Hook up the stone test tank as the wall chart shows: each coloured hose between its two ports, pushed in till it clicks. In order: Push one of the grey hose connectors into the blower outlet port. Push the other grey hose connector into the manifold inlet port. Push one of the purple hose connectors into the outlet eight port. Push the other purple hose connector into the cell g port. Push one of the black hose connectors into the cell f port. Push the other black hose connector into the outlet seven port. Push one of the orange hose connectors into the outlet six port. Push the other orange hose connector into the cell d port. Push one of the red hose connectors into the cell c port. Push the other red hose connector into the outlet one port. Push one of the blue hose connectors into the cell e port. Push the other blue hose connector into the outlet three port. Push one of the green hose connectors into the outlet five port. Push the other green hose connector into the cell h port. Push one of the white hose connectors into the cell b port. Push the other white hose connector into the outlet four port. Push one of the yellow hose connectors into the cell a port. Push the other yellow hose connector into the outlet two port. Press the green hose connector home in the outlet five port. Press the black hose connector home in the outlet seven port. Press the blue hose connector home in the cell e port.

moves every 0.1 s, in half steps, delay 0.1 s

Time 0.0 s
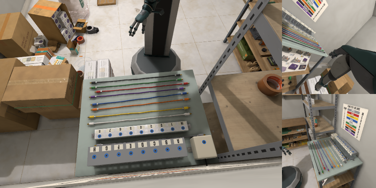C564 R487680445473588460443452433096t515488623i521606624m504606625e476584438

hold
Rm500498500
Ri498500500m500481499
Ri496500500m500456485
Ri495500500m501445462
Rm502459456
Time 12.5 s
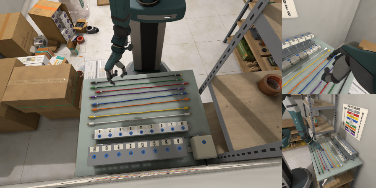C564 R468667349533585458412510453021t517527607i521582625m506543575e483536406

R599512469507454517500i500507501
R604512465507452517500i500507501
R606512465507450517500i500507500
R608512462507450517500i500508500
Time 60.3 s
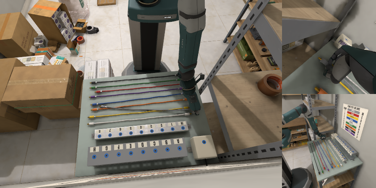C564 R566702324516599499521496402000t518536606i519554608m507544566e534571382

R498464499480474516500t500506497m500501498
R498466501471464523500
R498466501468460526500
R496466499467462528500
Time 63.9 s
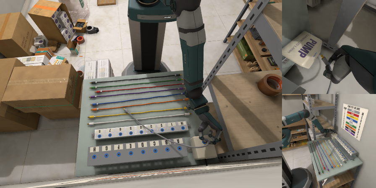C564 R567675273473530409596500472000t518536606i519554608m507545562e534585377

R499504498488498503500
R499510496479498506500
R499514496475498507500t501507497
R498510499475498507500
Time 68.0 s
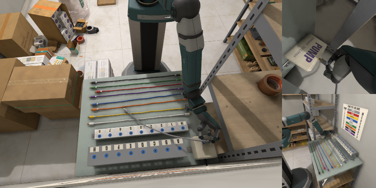C564 R568679274474522406596500473000t517537606i519553608m507545562e535590376

R499512504
R499516504
R499520504
R497522505
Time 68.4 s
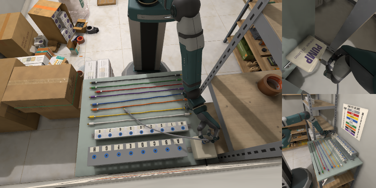C564 R568680275474524406596499473000t517537606i519553608m507545562e535590376

R497524505
R497526505
R497528505
hold
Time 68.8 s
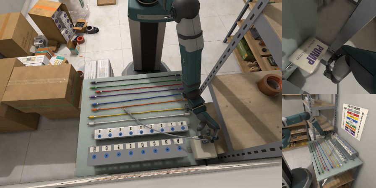C564 R568681275474524406596499473000t517537606i519553609m507545562e535592376

hold
hold
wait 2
R499514502t502512493i503489492m500500501
R499508502t501505497i501497496m500499505
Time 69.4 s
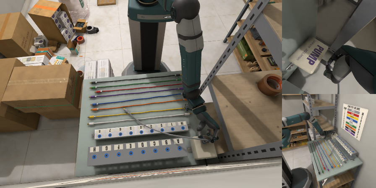C564 R568681275474524406596499473000t517537606i519553609m507545562e535592376

R498504501t501497501i500506499m500500506
R498498501501500502500t500494502i499508500m500499506
Rt501493502i499508500
R498498501t500496500i499505500m499500506
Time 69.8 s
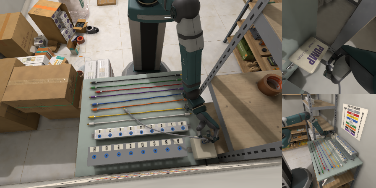C564 R568681275474525407596500473002t517535607i519558608m507544568e535591376

R496500501t500499499i500501500m499500505
Rm500500502
Rm500500501
hold
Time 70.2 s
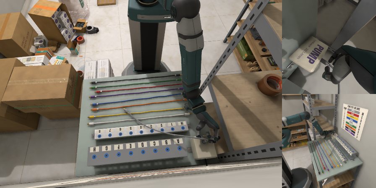C564 R567681275474525407596500473007t518531607i518563608m506543574e535590376

hold
R503494516t500493501i499506499
R502486535500498500500
R491480546t499495500i499505500
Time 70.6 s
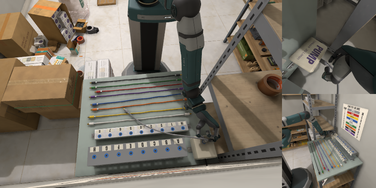C564 R568680279475525406597500474014t517526607i517567607m506543574e535587377

R477482550
R468482553t500500499
R464484556500502500500
R464486563502502499500
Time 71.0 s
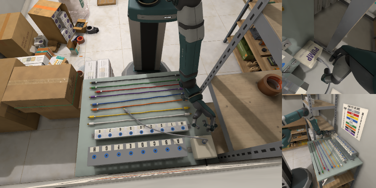C564 R563676289474525406596500474016t517525607i517569608m506543574e534580378

R466488568502500501500
R466490570503500503500
R468492570502500501500
R466492568504502501500
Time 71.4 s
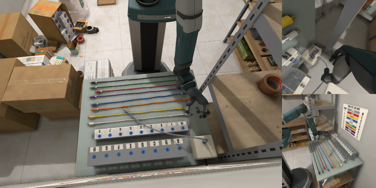C564 R557674304474526407596502474016t517525606i517569608m506543574e533571381

R459494568506502500500
R448494565512508490500
R437496562520516477500
R427500550526524467500
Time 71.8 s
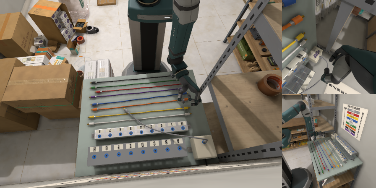C564 R548673319472534410595499470016t517525606i517569608m506543574e531564384

R421502538529530464500
R414504525529534464500
R408502514527536463500
R416502506525538464500
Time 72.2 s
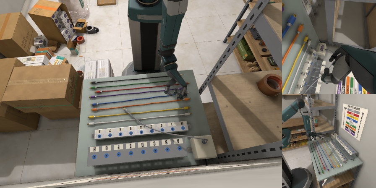C564 R531674327467559427584483448016t517525606i517569608m506543574e522557385

R427504500523538464500
R430504497520538463500
R430502495520540463500
R427502494518540463500
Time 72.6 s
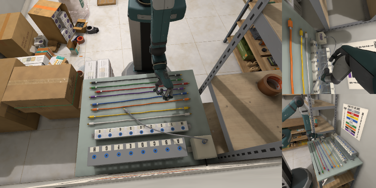C564 R516676328469579447560473424016t517525606i517569608m506543574e512552386

R427502492517540466500
R427502492517542466500
R427504492515542464500
R429504494513542465500
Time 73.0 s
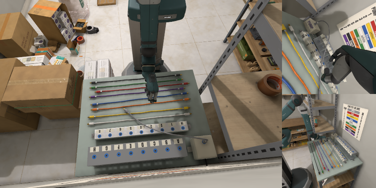C564 R501677328479592467526472408016t517525606i517569608m506543574e503549388

R431502493513542465500
R432502495511544466500
R427502494509544466500
R419504494509546468500
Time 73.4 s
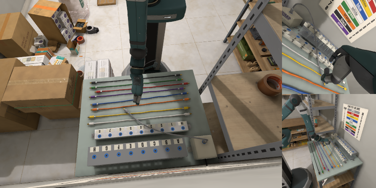C564 R488678327495598479488478403016t517525606i517569608m506543574e495548390

R411506495508546471500
R418512499508546469500
R434520501506544469500
R448538501504532478500
